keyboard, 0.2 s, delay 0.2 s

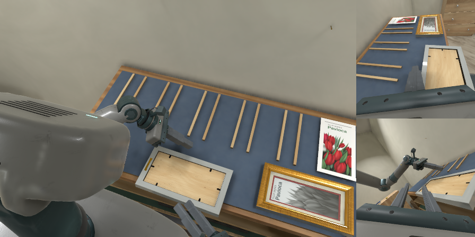R 9 896 380, -59 -6 81, 57 68 46, 45. L 28 927 624, 73 68 -6, -9 0 -100, 0. Base. Camera 1004, -1 78 63, 100 1 0

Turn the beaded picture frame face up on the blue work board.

R> a6 f10 w2 k2 e6 j5 L> a42 r11 w11 q4 z19
